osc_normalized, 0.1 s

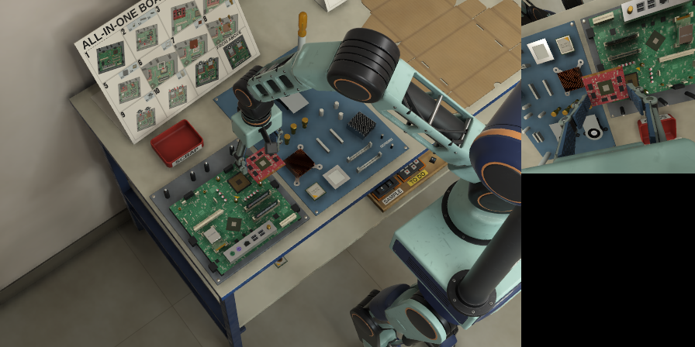R 472 215 87, 0 -1 -100, 0 100 -1, 81. Base. Camera -184 678 1521, 38 -27 -88, -61 -80 -2

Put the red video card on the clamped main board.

[0.016, 0.143, 0.000, 0.000, 0.000, 0.000, -0.05, 0.000, 0.000, 0.000]
